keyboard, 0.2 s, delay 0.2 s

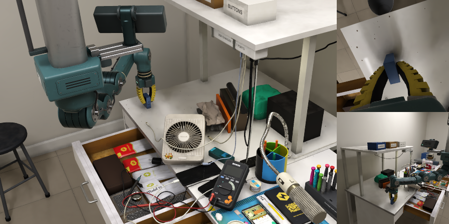R -159 972 1721, 0 100 0, 90 0 43, 21. Base. Camera 1006, -3 52 86, 100 6 0

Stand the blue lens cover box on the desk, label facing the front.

> z22
